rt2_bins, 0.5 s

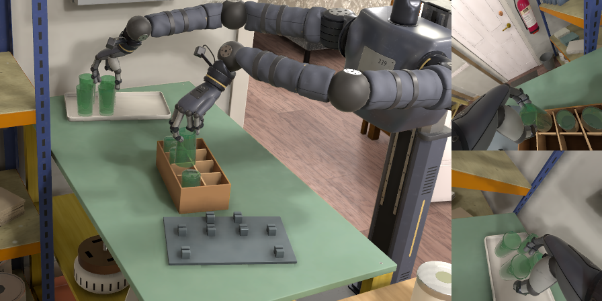R 633 -599 909, 0 0 -100, 44 -90 0, 63, tips 15 7 125, 24 86 126, 7 86 125, -10 40 66, -21 39 60. L 635 -82 979, -1 -7 -100, -99 -17 2, 39, tips 15 -19 124, 24 -73 126, 6 -73 125, -10 -43 56, -22 -42 51. Base. Camera 1432 1296 1771, -49 -74 -46, -85 51 9

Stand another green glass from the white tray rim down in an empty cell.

0 129 129 111 128 128 128 113 128 131 128 128 122 128 128 121 128 128 128 128 128 128 128 131 136 112 107 129 128 190 128 128 128 128 128 128 128 128 128 128 128 128 128 128 128 128 128 128
